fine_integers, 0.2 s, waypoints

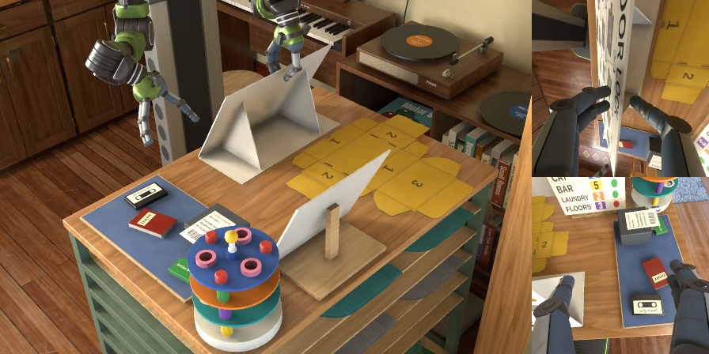R 541 -356 228, 63 11 -77, 18 -98 0, 126, tips 0 -75 146, 12 75 146, -12 74 147. L 504 8 254, -18 -13 -97, 96 18 -21, 26, tips 0 22 145, 12 -21 147, -12 -21 147. Base. Camera 1917 -917 1160, -68 42 -60, 54 84 -4
54110,-35551,22764,-28851,-2571,-10525,12610,0,-7488,14557,1152,7452,14608,-1151,7367,14672,50385,777,25408,-19479,-23617,3340,2632,0,2197,14540,1152,-2144,14659,-1152,-2144,14659,0,0,0

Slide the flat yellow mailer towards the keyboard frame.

54137,-35547,22748,-28847,-2570,-10533,12610,0,-7483,14560,1152,7459,14675,-1151,7360,14675,49648,527,24145,-19480,-23621,3340,1733,0,1700,14540,1151,-1647,14659,-1152,-1647,14659,-4,-17,-1
